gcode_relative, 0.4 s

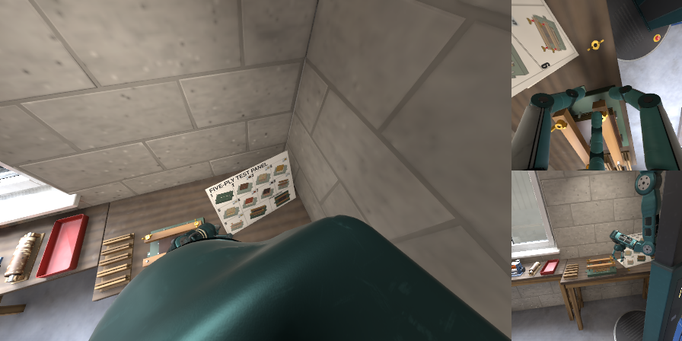R 321 -1 122, 4 1 -100, -32 95 -1, 43, tips 0 -30 152, 26 15 152, -25 15 152. Base. Camera 83 -47 900, 41 -37 -83, -66 -75 0

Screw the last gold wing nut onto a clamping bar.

G91 G1 X-38.9 Y-51.2 Z-56.1 A0.0 B1.5 C-24.2 S42.7
